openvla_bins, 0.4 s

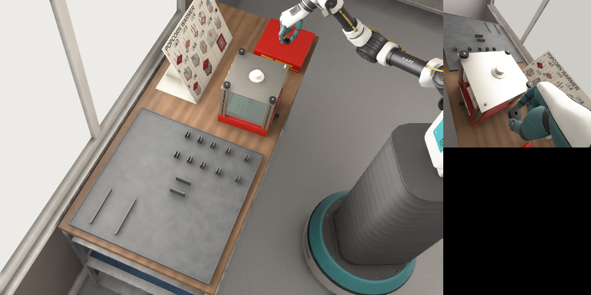R 259 -415 1766, -1 60 80, -97 21 -16, 7, tips 15 37 124, 14 73 125, 6 45 62, -10 42 56, -22 41 51. Base. Camera 1583, 8 -51 -86

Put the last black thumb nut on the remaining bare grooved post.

128 166 121 144 81 82 0 128 128 128 128 128 128 128 128 128 128 128 128 128 128 128 128 128 128
